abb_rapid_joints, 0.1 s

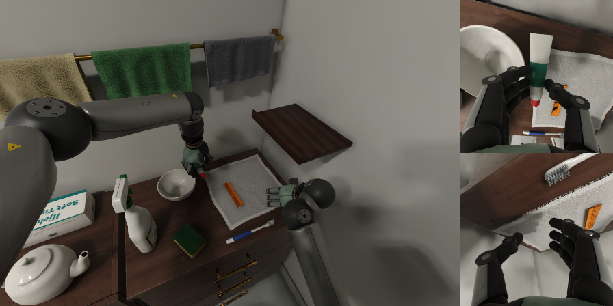R joints 2 4 -8 125 65 -97 -138, 515 -252 59, 53 11 -84, 5 98 17, 45, tips 0 -32 145, 23 30 147, 0 30 147, -23 30 147. L joints 100 4 -115 63 -68 12 -97, 664 38 110, 15 0 -99, 38 -92 5, 21, tips 0 21 145, 23 -17 146, 0 -18 146, -23 -16 147. Torso joints 723. Base. Head -8 42. Camera 138 -12 657, 73 -10 -67, -14 -99 0
T_ROB_R: MoveAbsJ [1.6,4.4,-8.1,125.0,65.3,-96.7,-138.3], vmax, fine, tool0;
T_ROB_R: g_MoveTo 44.6;
T_ROB_R: Set_thumb [0.0,-32.0,144.6];
T_ROB_R: Set_index [23.0,30.2,146.8];
T_ROB_R: Set_middle [0.0,30.3,146.5];
T_ROB_R: Set_ring [-23.0,30.2,146.7];
T_ROB_L: MoveAbsJ [99.6,4.1,-114.6,63.0,-68.4,11.6,-96.6], vmax, fine, tool0;
T_ROB_L: g_MoveTo 21.2;
T_ROB_L: Set_thumb [0.0,21.4,145.0];
T_ROB_L: Set_index [23.0,-17.5,146.2];
T_ROB_L: Set_middle [0.0,-17.5,146.1];
T_ROB_L: Set_ring [-23.0,-16.3,146.9];
Set_torso [723.3];
Set_base [0.0,0.0,0.0];
Set_head [-8.0,41.9];

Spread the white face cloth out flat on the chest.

T_ROB_R: MoveAbsJ [0.9,1.2,-1.7,124.7,63.3,-96.3,-144.8], vmax, fine, tool0;
T_ROB_R: g_MoveTo 44.3;
T_ROB_R: Set_thumb [0.0,-31.6,144.6];
T_ROB_R: Set_index [23.0,30.3,146.9];
T_ROB_R: Set_middle [0.0,31.1,146.6];
T_ROB_R: Set_ring [-23.0,30.3,146.8];
T_ROB_L: MoveAbsJ [99.2,1.5,-113.5,62.6,-68.0,11.2,-94.9], vmax, fine, tool0;
T_ROB_L: g_MoveTo 6.6;
T_ROB_L: Set_thumb [0.0,16.4,143.4];
T_ROB_L: Set_index [23.0,-14.7,145.3];
T_ROB_L: Set_middle [0.0,-14.8,145.2];
T_ROB_L: Set_ring [-23.0,-14.0,145.8];
